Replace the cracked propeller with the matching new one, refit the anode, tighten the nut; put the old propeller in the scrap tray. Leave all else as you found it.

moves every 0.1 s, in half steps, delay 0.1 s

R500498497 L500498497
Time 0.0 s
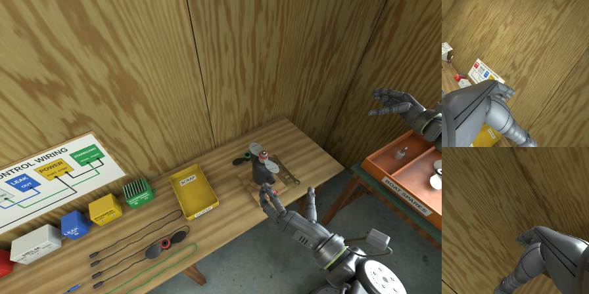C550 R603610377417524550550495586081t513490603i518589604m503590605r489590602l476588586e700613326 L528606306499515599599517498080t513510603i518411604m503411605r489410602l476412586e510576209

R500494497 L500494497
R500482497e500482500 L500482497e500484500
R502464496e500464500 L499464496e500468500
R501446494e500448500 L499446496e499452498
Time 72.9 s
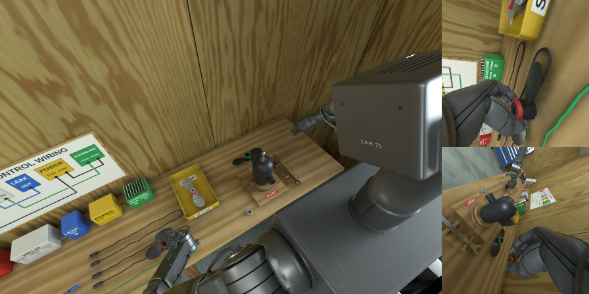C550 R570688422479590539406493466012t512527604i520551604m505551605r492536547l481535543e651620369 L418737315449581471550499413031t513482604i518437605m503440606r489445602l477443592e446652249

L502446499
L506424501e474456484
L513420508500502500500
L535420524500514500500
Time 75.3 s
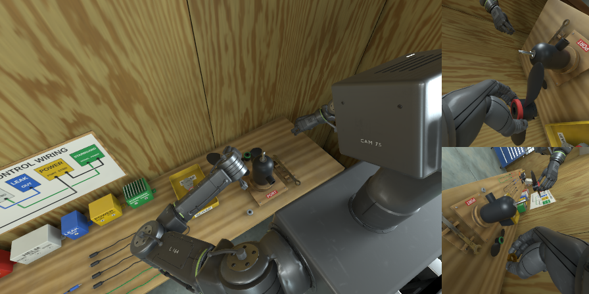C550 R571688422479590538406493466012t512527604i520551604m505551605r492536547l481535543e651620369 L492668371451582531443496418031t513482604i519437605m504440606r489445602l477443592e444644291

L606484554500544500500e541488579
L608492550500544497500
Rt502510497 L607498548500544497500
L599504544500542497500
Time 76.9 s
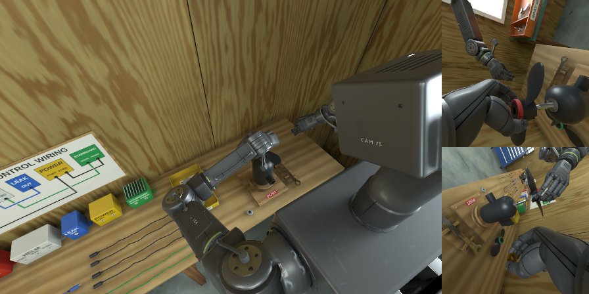C550 R571688422479590538406492466012t513527604i520551604m505551605r492536547l481535543e651619369 L528671390473583549410497456031t514482604i518437605m503440606r489445602l477443592e460643314

L498516497
L500518497
L500516497
L500510497
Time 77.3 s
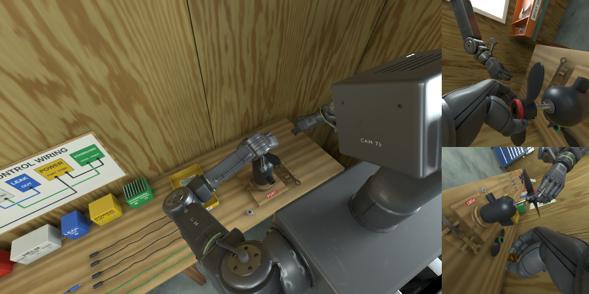C550 R571688422479590538406492466012t513527604i520551604m505551605r492536547l481535543e651619369 L528674390474584548411498455031t514482604i518437605m503440606r489445602l477443592e460644313

hold
hold
hold
hold
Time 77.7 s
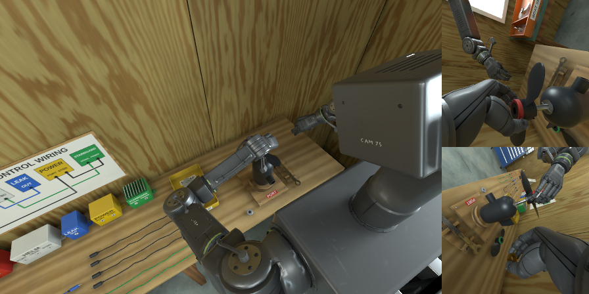C550 R571688422479590538406492466012t513527604i520551604m505551605r492536547l481535543e651619369 L528675390474584548411498455031t514482604i518437605m503440605r489445602l477443592e460645313

hold
L498498494
hold
hold
hold
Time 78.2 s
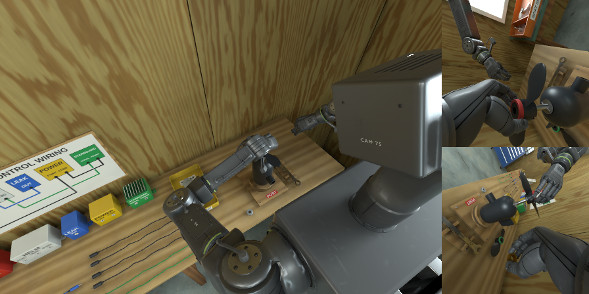C550 R571688422479590538406492466012t513527604i520551604m505551605r492536547l481535543e651619369 L528675389474584548411498455031t514482604i518437605m503440605r489445602l477443592e460645313

L499506496
L499514496
L499518496
Rt499509497m500495498 L499516496
L499514496
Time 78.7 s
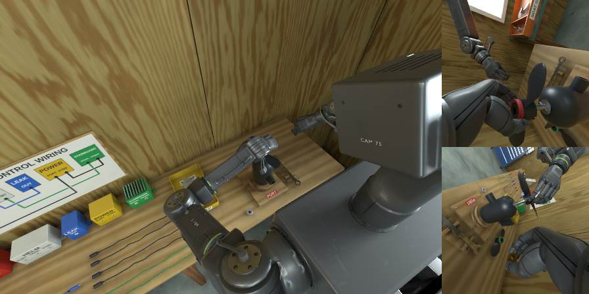C550 R571688422479590538406492466012t513527604i520551604m505551605r492536547l481535543e651619369 L528677390474584548411498455031t514482604i518437605m503440605r489445602l477443592e460646312

L499512496
L498510494
Lt501472490i499519495
hold
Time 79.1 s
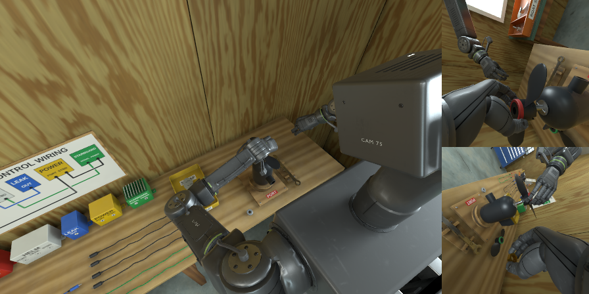C550 R571688422479590538406492466012t512527604i520551604m505552605r492536547l481535543e651619369 L528679390474584548411498455031t513482604i518437605m503440605r489445602l477443592e461647312

hold
Rt501510498 L496500495
L498498497t502479494i499514497m501509497
Lt501493499i500505499m501503499
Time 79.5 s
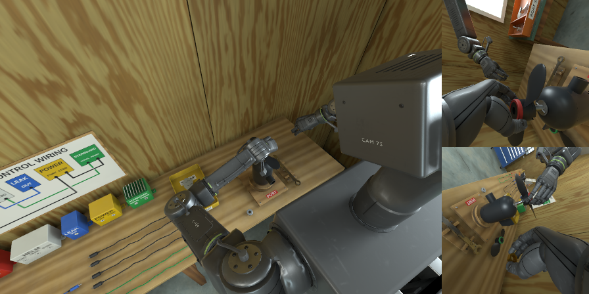C550 R571688422479590538406492466012t512527604i520551604m505552605r492536547l481535543e651619369 L528679389474584548411498455031t512481604i518437605m503440605r489445602l477443592e461647311

Lt500501500i501500500m500499500r500499500l500499500
Lt500501500i500499500r500498500l500498500
L499498496t500502500i500499500m500499500r500497500l500497500
Lt500502500i500499500m500498500r500497500l500497500
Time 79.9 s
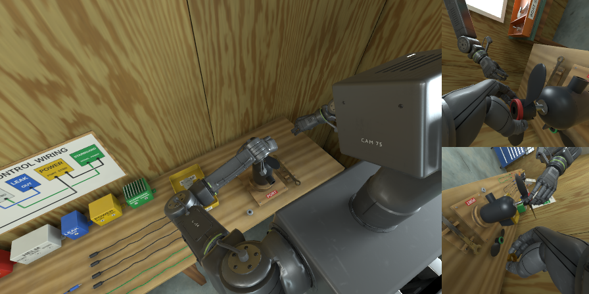C550 R571688422479590538406492466012t512527605i520551604m505552605r492536547l481535543e651619369 L528679389474584548411498455035t513483604i518434605m503437606r489444602l477442592e461646312

Lt500506500i500496500m500495500r500493500l500493500
Lt500505500i500495500r500491500l500491500
Lt500503500i500498500m501498500l500492500
Li500501500r500496500
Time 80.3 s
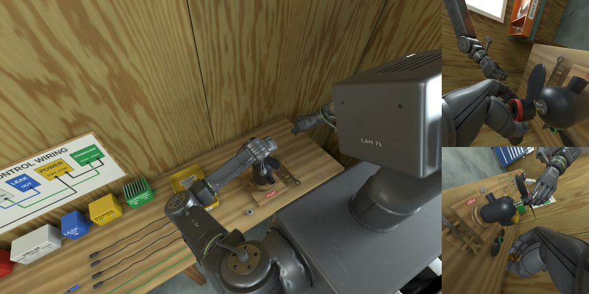C550 R571688422479590538406492466012t512527605i520551604m505552605r492536547l481535543e651619369 L528679389474584548411498455043t512488604i518430606m502433606r489437602l477435592e461646312

L498496497i500504500
L498482497
L498468497499500498500t500496500m500503500r500503500l500502500
L500464497492494493500t500491500i500507500m500509500r500508500l500508500
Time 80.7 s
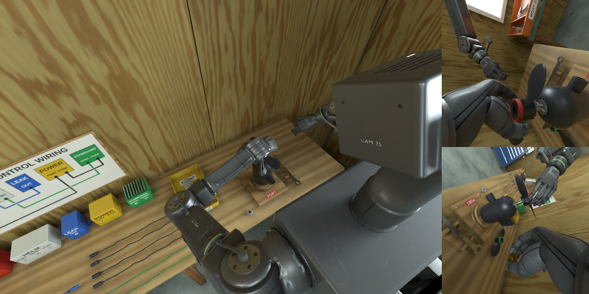C550 R571688422479590538406492466012t512527605i520551604m505552605r492536547l481535543e651619369 L528678389474584548411498455043t512489604i518433606m503433606r489433602l477431592e460646312

L500470500482488486500t500497500i500502500m500501500r500505500l500506500
L500478500476482481500t501490498i500506499m500501499
L500482500473480477500t501490498i500507499m500503499r500503500l500503500
L500486500472478476500t501490498r500504500l500504500
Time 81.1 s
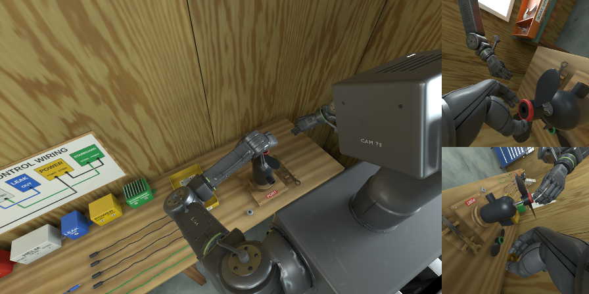C550 R571688422479590538406492466012t512527605i520551604m505552605r492536547l481535543e651619369 L528673389477589539413500450032t513482604i518437605m503437605r489439602l477437592e461644314

L500488500472478476500t499501501i500502500m500504500r500504500l500504500
L497490500472478476500t499503501m500500501
Rt502510497i499497500 L497492500472478476500t500492498i500505499m500503499
L497496500469478475500t500502501i500501501m500502500
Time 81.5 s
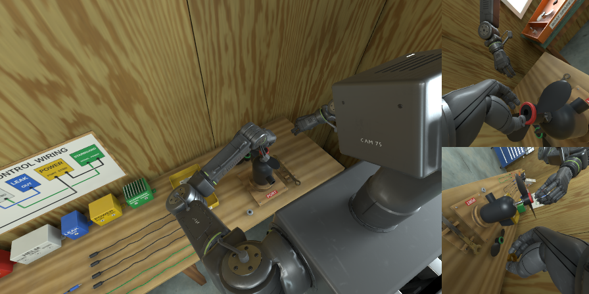C550 R571688422479590538406492466012t512527605i520551604m505552605r492536547l481535543e651619369 L528671389488598519422502438022t513477604i518442605m504441605r489443602l477442592e463644316

L498502501469478475500t500498500i500501500
L497504502472478476500t501489497i500506499m500505499e508500507
L496508501473480477500t500499500i500502500m500501500e502492506
L497514500483486483500t500506502i500499501e495490504
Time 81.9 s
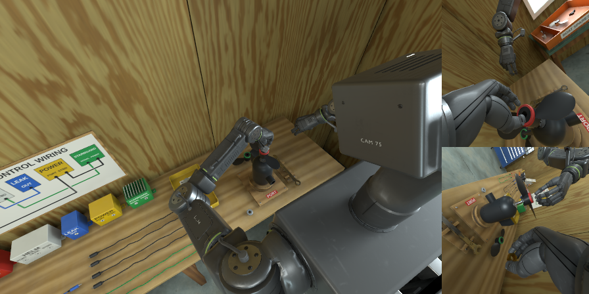C550 R571688422479590538406492466012t513528605i520552605m505552605r492536547l481535543e651620369 L528672389501600500431501428009t513468602i518447604m504445604r489444602l477442592e464644317

L498520497491492491500e496492501
L499524496e499502498
L498526497e502506499
L499528496
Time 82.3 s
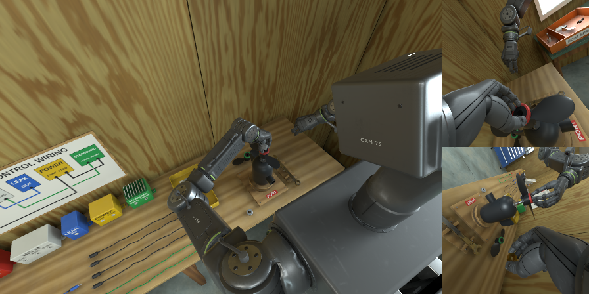C550 R571688422479590538406492466012t513528605i520552605m505552605r492536547l481535543e651619369 L528674389507600494435500424019t513477605i518445606m503445605r489444602l477442592e463643317

L498532497m500499501
L498536497t499501500i500499500
Rt499509497i499496498 L498538497
L498538497m500498502
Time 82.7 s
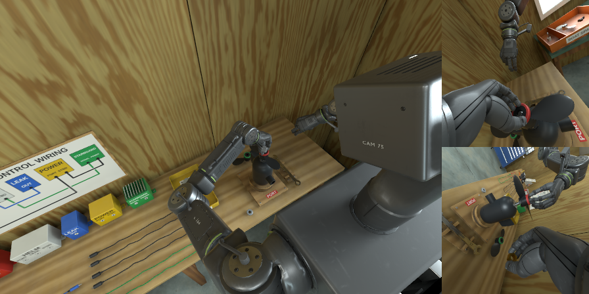C550 R571688421479590539406492466012t513528605i520552605m505552605r492536547l481535543e651620369 L528678389507600495435501424019t513477605i518445605m504445604r489444602l477442592e464644316

L498538497t499501500
L499540496
L499540496i500498500
L499532496m500497503
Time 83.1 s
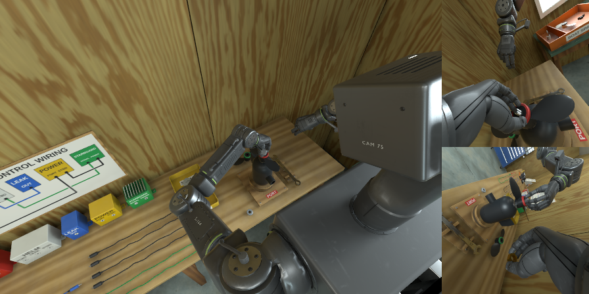C550 R571688422479590539406492466012t512527604i519551605m505552605r492536547l481535543e651620369 L528682389507600495435501424019t513477604i518445605m504445604r489444602l477442592e464646316

L496524495t499500500
Lm499496504
Li500497501m499495504
Lt500495499i500499500m500498502
L496520495t500492499i500502500
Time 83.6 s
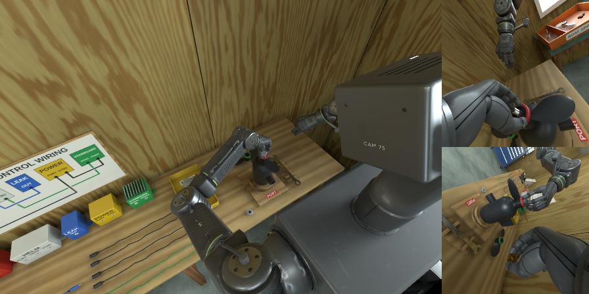C550 R571688421479590539406492466012t512527604i519551605m505552605r492536547l481535543e651620369 L529683389507600496435501424020t513478604i518445605m503446604r489444602l477442592e465646315

L496494495t500494499i500501500m500498501
L495466494t500500499i500498501m500496502r500497500l500497500
L489446485498498501500t500509500i500491500m500491501r500492500l500492500
L479438471500494500500t500511501r500492500l500492500
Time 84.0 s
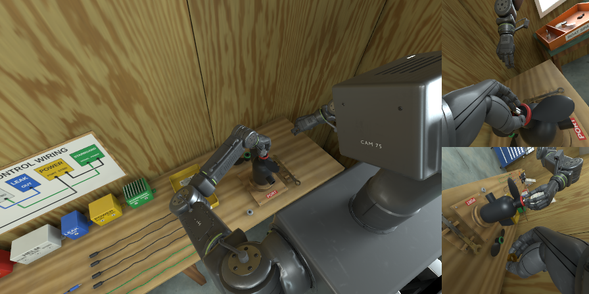C550 R570688422479590538406492466012t512527604i519551605m505552605r492536547l481535543e651620369 L528680389507600494435500424019t513476604i518444605m503443605r489442602l477440592e464646316

L459460441502486499500m500494500
L439486416503480498500
L426510403505476496500
L428526402503474498500
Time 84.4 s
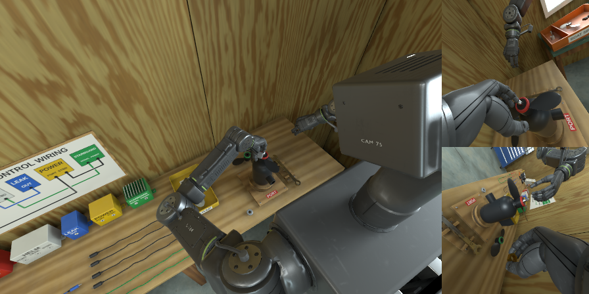C550 R571688422479590538406492466012t512527604i519551605m505552605r492536547l481535543e651620369 L521674380508600497442502419037t513485605i518436605m503436605r489435602l477434592e456644309

L442546411503478498500
L458564422502484499500
L475586432499490498500
L487604442499494498500
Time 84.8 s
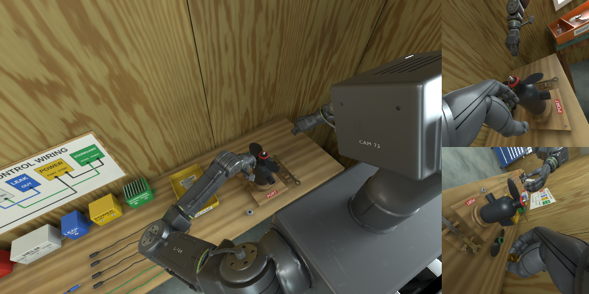C550 R570688422479590538406492466012t512527604i519551605m505552605r492536547l481535543e651620369 L511683365510600500452504412037t513486605i518436605m503435605r489435602l477434592e447649290

L497616448500496500500
L500624453e515536447
L501626454500496500500e520534453
L504626455
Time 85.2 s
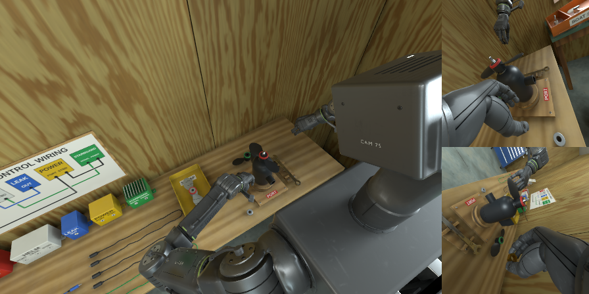C550 R571688422479590538406492466012t512527604i519551605m505552605r492536547l481535543e651620369 L510703357510599500455504411037t513486605i518436605m503435605r489435602l477434592e448655278

L504624455502496499500
L504616458
L504582468
L501542482
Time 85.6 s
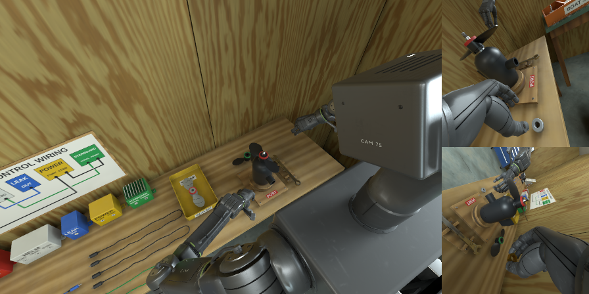C550 R571688422479590538406492466012t512527604i519551605m505552605r492536547l481535543e651620369 L511724350511599500456505410037t513486605i518436605m503435605r489435602l477434592e452661271

hold
hold
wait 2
L499498498500498500500
L499516498
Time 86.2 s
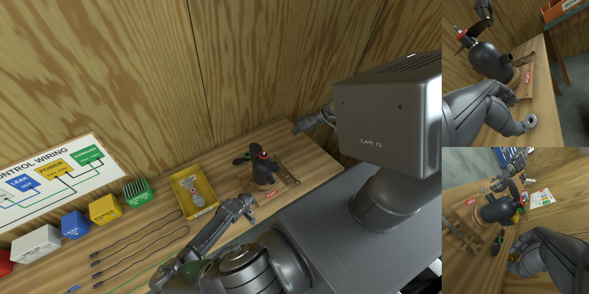C550 R571688422479590538406492466012t512527604i519551605m505552605r492536547l481535543e651620369 L511727349511599501456505410037t513486605i518436605m503435605r489435602l477434592e454663269

L500544500
L503566500
L503568500
Rt501510497i500497500m500495499 L502558499
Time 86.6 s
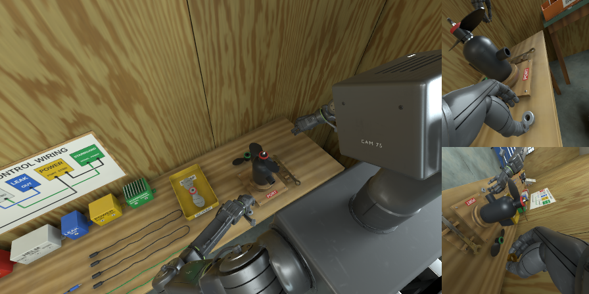C550 R571688422479590538406493466012t512527604i519551605m505552605r492536547l481535543e651620369 L511735349511599500457505410037t513486605i518436605m503435605r489435602l477434592e457666270

L499542498
L499526498
hold
hold
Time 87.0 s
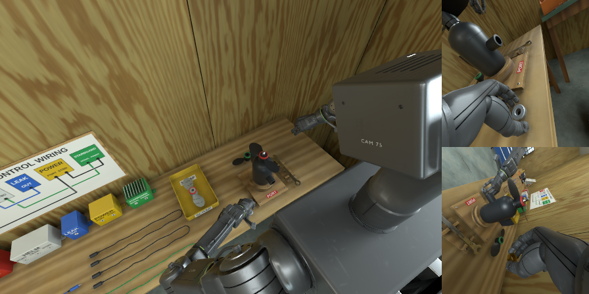C550 R571688422479590538406492466012t512528604i520551605m505552606r492536547l481535543e651620369 L511741349511599500457505410038t513486605i518436605m503435605r489435602l477434592e459667271

hold
Lt500494500i500504500m500505500r500505500l500504500
hold
Li500504500m500505500r500505500l500504500
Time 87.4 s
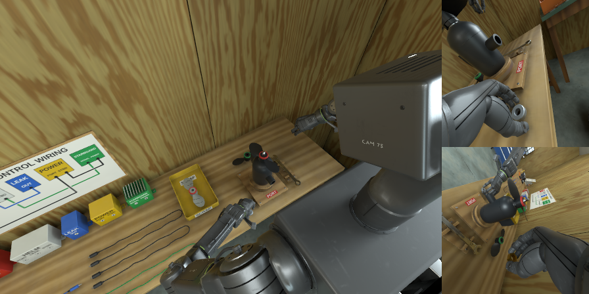C550 R571688422479590539406492466012t512528604i520551606m505552606r492536547l481535543e651620369 L511741349510599500457505410035t512486605i518438605m503438605r489438602l477436592e459667272

Lt500494500i500504501m500505500r500505500l500504500
Li500504501m500505500r500505500l500505500
Lt500494500i500505500m500505500r500505500
Lt500492500i500507500m500506500r500505500l500505500
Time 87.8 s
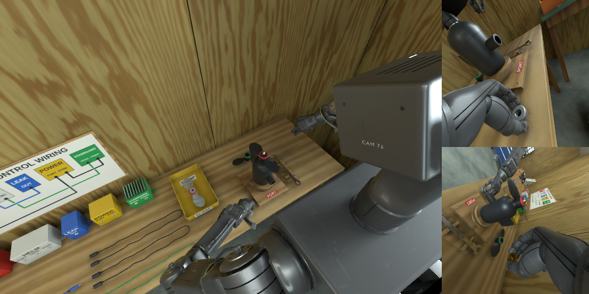C550 R571688422479590539406493466012t512528604i520551606m505552606r492536547l481535543e651620369 L511741349510599500457504410029t512485605i518443606m503444606r489444602l477441592e459667272

Ri499496498m500494497 Li500507500m500506500r500505500l500505500
Lt500490499i500506500m500506500r500505500l500506500
Lt500493498i500502499m500501499r500506500l500507500
Lt501483496i500506497m500502498r500505500l500507500
